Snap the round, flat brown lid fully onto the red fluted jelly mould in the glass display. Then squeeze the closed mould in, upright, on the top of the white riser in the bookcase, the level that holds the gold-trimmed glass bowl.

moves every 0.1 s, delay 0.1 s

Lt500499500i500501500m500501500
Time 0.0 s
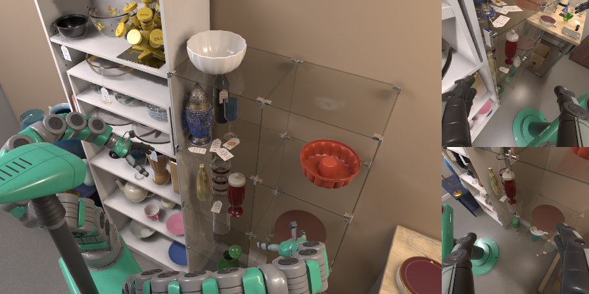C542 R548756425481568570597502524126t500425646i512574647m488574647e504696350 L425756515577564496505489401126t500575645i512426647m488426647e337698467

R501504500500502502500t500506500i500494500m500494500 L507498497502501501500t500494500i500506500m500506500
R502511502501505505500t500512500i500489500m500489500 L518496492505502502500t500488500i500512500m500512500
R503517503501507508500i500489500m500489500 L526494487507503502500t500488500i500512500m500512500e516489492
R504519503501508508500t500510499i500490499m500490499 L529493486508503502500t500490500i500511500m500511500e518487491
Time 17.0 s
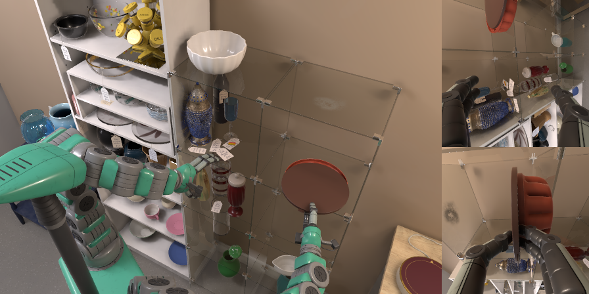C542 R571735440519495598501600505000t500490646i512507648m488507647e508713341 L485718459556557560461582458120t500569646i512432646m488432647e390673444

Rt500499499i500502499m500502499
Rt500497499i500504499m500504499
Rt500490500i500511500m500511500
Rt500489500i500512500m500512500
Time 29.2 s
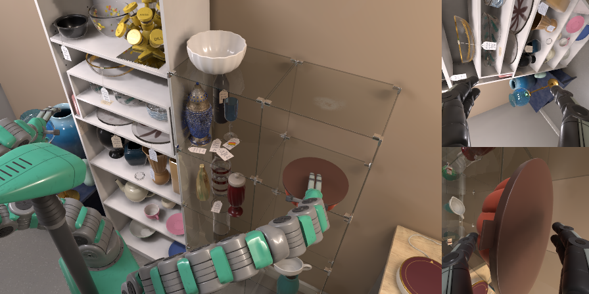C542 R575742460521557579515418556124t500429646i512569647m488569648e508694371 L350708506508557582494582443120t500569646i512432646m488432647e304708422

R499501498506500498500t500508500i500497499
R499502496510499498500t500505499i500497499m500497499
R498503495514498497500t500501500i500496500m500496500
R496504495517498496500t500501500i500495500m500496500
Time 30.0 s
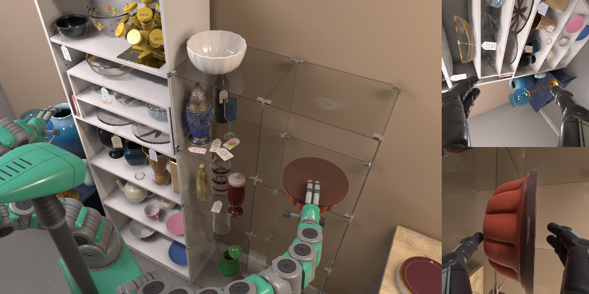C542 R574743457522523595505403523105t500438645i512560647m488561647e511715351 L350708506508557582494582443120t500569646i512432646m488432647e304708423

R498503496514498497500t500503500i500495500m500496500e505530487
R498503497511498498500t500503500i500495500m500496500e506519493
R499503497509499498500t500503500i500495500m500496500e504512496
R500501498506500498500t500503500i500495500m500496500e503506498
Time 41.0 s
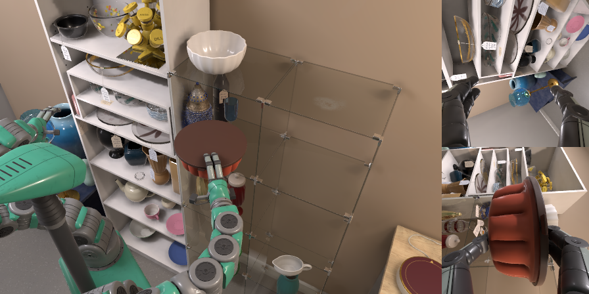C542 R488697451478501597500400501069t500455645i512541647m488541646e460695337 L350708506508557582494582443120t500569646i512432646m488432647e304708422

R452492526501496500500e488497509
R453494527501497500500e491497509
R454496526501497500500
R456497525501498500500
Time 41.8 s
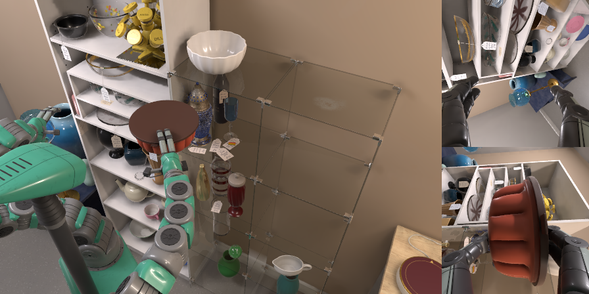C542 R451693473471500596500400500069t500455645i512541647m488541646e456692345 L350708506508557582494582443120t500569646i512432646m488432647e304708422

R469500517500499500500e511498514
R471499517501499500500e516500515
R472499517e521503518
R473499517e525504522
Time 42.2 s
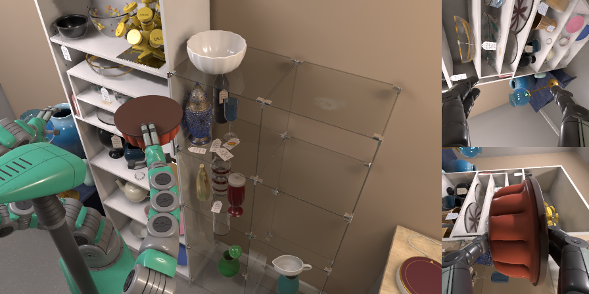C542 R438693480469501595500400501069t500455645i512541647m488541646e460691351 L350708506508557582494582443120t500569646i512432646m488432647e304708422

R474499517
R475500517
R476501518e524508535
R477500519500502500500e516504537
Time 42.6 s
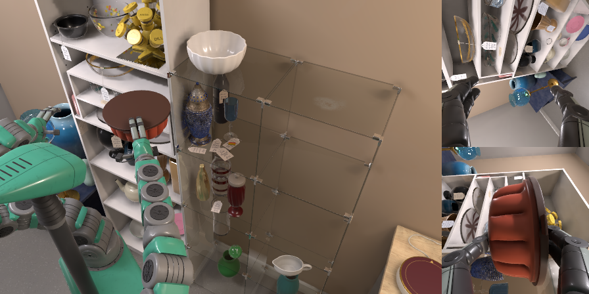C542 R428693488468501595500400500069t500455645i512541647m488541646e469692361 L350708506508557582494582443120t500569646i512432646m488432647e304708422

R477498521501503500500e507500536
R476500526501504500500e496495539
R474499532501505500500e485490543
R475499535501506500500e481491544
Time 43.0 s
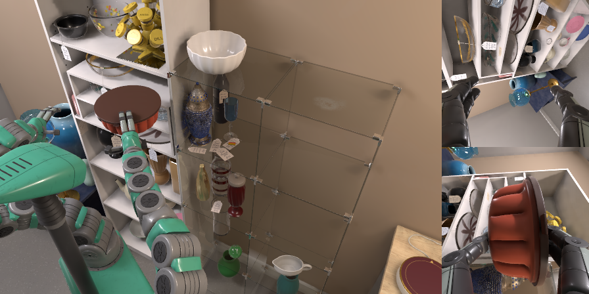C542 R418693497471501596500400501069t500455645i512541647m488541646e471691376 L350708506508557582494582443120t500569646i512432646m488432647e304708422

R479498534501506501500
R484498527501505501500
R488500521501504500500
R492499512502503500500
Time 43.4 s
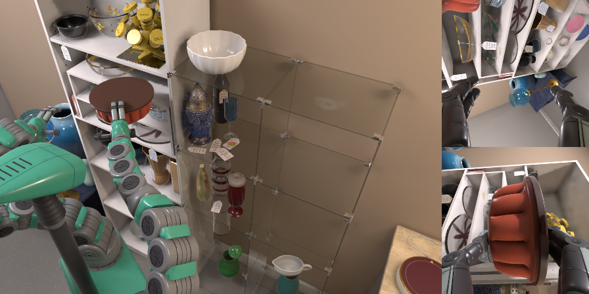C542 R410693511478501598500400501069t500455645i512541647m488541646e462687392 L350708506508557582494582443120t500569646i512432646m488432647e305708422

hold
hold
hold
R500500500
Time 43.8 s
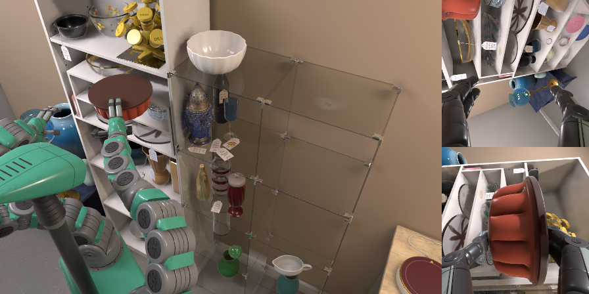C542 R408693514480500598500400500069t500455645i512541647m488541646e460687395 L350708506508557582494582443120t500569646i512432646m488432647e304708422

R500500500500500500500
hold
hold
hold
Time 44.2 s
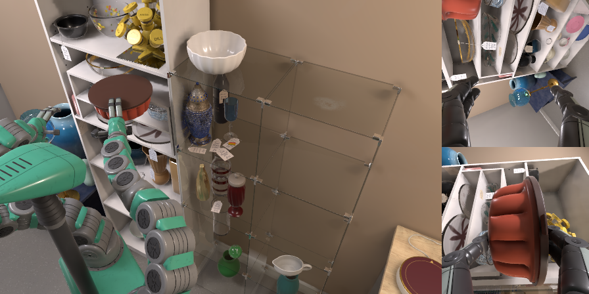C542 R408693514480501598500400501069t500455645i512541647m488541646e460686395 L350708506508557582494582443120t500569646i512432646m488432647e304708422

hold
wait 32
R504500510501502500500
R508501521501505500500
R511502529500506500500e494502524
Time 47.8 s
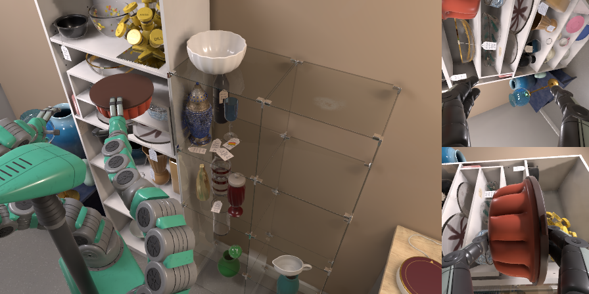C542 R409693517482500598500400500069t500455645i512541647m488541646e459687396 L350708506508557582494582443120t500569646i512432646m488432647e304708422

R512502531500507500500e493502526
R512502531501507500500
R511503531501507500500
R512503532501507500500
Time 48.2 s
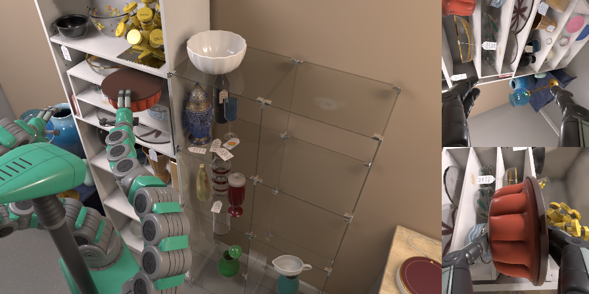C542 R414694530492501600500400501069t500455645i512541647m488541646e456687407 L350708506508557582494582443120t500569646i512432646m488432647e305708422

R513502532501507500500
R512503530501507500500
R510505527500507499500e490505525
R508506519501505499500e496507519
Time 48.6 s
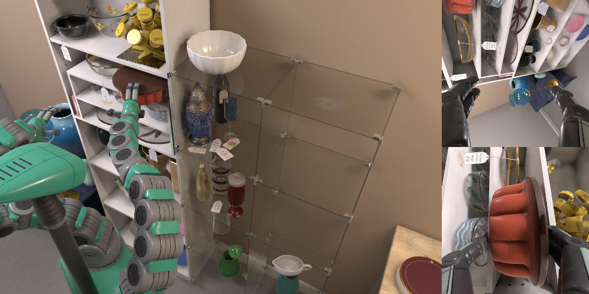C542 R420696543501501600500400501069t500455645i512541647m488541646e451687418 L350708506508557582494582443120t500569646i512432646m488432647e305708422

R504509511
R501508505
hold
R500500500
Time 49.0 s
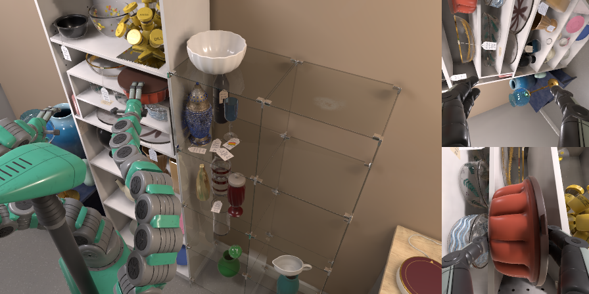C542 R421698547504500600500400500069t500455645i512541647m488541646e450690423 L350708506508557582494582443120t500569646i512432646m488432647e304708422

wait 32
Rt500521497i500484498m500484498
Rt500504500i500497500m500497500
Rt500499500i500501500m500501500
Rt500499500i500502500m500502500
Rt500499500i500502500m500502500
Rt500499500i500503500m500503500
Rt500494500i500508500m500508500
Rt500491500i500510500m500510500
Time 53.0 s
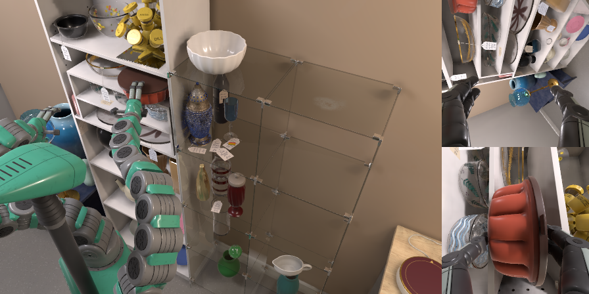C542 R421698547504500600500400500076t500451645i512544647m488544647e450690423 L350708506508557582494582443120t500569646i512432646m488432647e304708422

Rt500493500
Rt500498500m500504500
Rt500501500
Rt500502500
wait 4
R500500495
